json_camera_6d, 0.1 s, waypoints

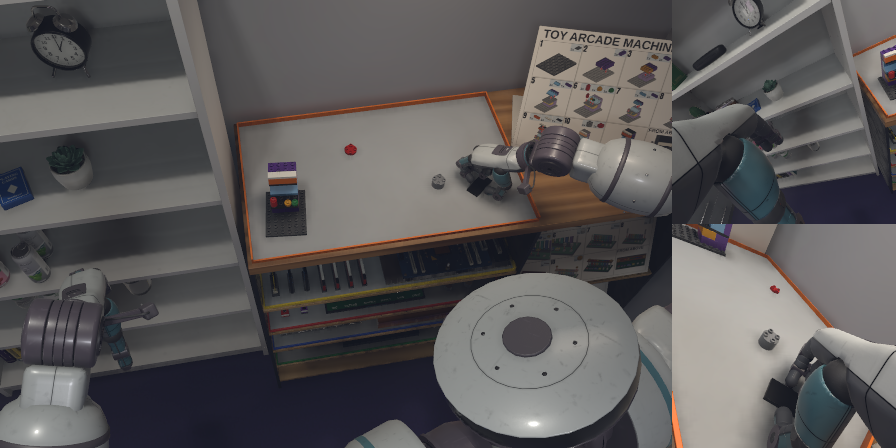R 351 -92 1471, -4 52 86, -74 -59 32, 18, tips 24 32 133, 26 85 135, 8 54 93. L -369 163 982, 0 55 83, 47 73 -49, 119, tips 21 14 152, 30 -130 154, 6 -130 154. Camera 1183, 0 -55 -83
{"right": {"position": [0.351, -0.092, 1.471], "rotation": [-0.670, 0.621, -0.406, -0.741, -0.590, 0.321], "gripper": 0.018, "thumb": [0.024, 0.032, 0.133], "index": [0.026, 0.085, 0.135], "middle": [0.008, 0.054, 0.093]}, "left": {"position": [-0.369, 0.163, 0.982], "rotation": [0.880, -0.397, 0.260, 0.475, 0.733, -0.487], "gripper": 0.119, "thumb": [0.021, 0.014, 0.152], "index": [0.030, -0.130, 0.154], "middle": [0.006, -0.130, 0.154]}}

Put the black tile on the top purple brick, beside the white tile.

{"right": {"position": [0.351, -0.094, 1.471], "rotation": [-0.670, 0.621, -0.406, -0.741, -0.590, 0.320], "gripper": 0.017, "thumb": [0.024, 0.033, 0.133], "index": [0.025, 0.083, 0.135], "middle": [0.009, 0.055, 0.092]}, "left": {"position": [-0.369, 0.163, 0.982], "rotation": [0.880, -0.398, 0.261, 0.475, 0.733, -0.487], "gripper": 0.119, "thumb": [0.021, 0.014, 0.152], "index": [0.030, -0.130, 0.154], "middle": [0.006, -0.130, 0.154]}}
